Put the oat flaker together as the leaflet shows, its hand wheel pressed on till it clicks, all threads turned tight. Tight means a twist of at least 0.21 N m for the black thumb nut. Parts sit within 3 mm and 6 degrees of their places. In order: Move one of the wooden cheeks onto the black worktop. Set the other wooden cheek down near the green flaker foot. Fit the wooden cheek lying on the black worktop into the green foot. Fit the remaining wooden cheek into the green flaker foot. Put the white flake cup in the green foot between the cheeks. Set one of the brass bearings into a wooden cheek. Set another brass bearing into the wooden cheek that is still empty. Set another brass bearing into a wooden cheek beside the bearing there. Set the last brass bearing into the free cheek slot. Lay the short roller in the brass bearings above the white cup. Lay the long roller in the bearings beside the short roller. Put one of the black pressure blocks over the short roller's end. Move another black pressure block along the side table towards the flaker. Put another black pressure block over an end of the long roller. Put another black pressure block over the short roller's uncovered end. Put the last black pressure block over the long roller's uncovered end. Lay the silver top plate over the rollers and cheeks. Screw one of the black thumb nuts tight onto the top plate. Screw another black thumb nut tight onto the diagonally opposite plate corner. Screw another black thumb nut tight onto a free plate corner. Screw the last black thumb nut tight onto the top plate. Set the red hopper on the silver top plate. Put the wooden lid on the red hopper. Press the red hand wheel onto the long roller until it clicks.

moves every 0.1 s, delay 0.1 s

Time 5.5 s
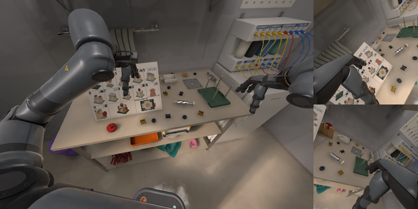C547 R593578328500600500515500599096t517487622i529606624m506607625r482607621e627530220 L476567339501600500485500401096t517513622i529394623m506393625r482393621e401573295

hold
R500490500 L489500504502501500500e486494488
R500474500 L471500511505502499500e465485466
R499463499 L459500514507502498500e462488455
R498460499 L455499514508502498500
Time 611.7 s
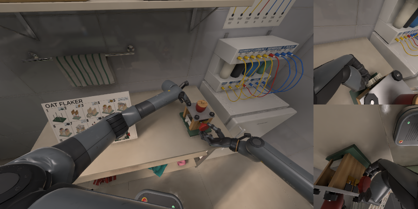C547 R572637331438479576464593495047t512512623i526574624m506578623r486543556e624586214 L558635378566566465490462408000t517452618i524447625m506449625r487459562e461593305

Lt500514504i500503499m500502499r500500497
Lt499513504r500499499
Li500502499r500500501
hold
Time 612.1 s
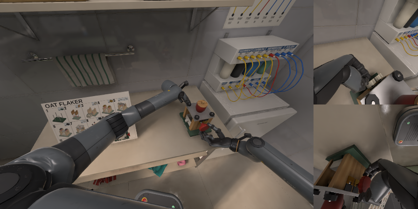C547 R572638331438480576464593495047t512512623i526575624m506578623r486543556e624585214 L558635379566566465490462408000t517456619i524447625m506450625r487459560e461593305

Lt500503500i499506498m500505497r500500502
R499499500 Lt501491495i499512495m500511493r500500501
Li499512495
R499499499 Lt501493497i499510496m500508495r500499498
Lt500501500i500505498m500504498
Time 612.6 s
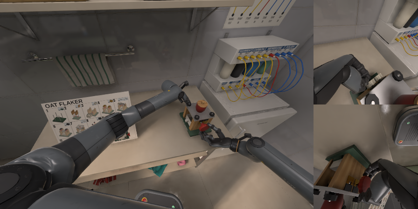C547 R572637330438480576464593495047t512512623i526575624m506578624r486543556e624585213 L558635378566566465489462408000t517455618i524449624m506452623r487458560e461593305

Rt507547485m500478494 Lt499509502i500501500m500501500r500499497
Lt499512503i500499501m500498501
Li500499501r500500499
Lt500495498i499508497m500506496r500501502
R500499500 Lt502483492i499515493m500513492r500501502
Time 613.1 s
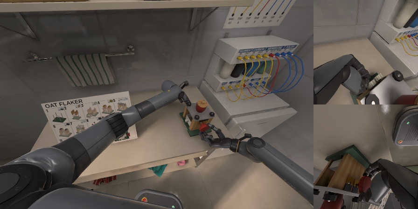C547 R572638330438480576464593495047t512512623i526575624m506578624r486543556e624585213 L558635378566566465490462408000t516458618i524447626m506450624r487458558e461593305

R500499498 Lt502482491i499514493r500500501
R501500496 Lt502486493i499510495m500510494r500499498
R501500495 Lt501493497i500506498m500506497
R500500500 Lt500501500i500502500m500502499r500499498
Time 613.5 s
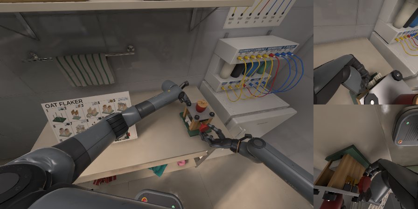C547 R573637329438480576464593495047t512513623i526575624m506578624r486543556e624585212 L558635378566566465489462408000t516456617i524451624m506453623r487458558e461593305

L500499499t499508502i500498501m500499501r500499498
Lt498512503i500496501m500497502r500499498
Lr500501501
Li500498501r500502503
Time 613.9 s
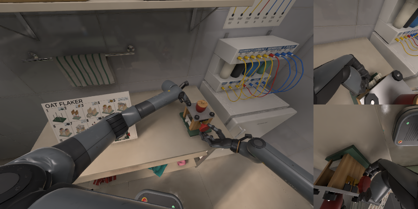C547 R573637330438480576464593495047t512513623i526575624m506578624r486543556e624585213 L558635378566566465490462408000t516460618i524447625m506451624r486456556e461593305

Rt506546486i498478495m500477493 Lt499507503i500501500r500502504
Lt500500501i500506498m500503498r500501503
R499500501 Lt502484495i499514494m500511493
R498500503 Lt505472485i498520489m500518488r500499500
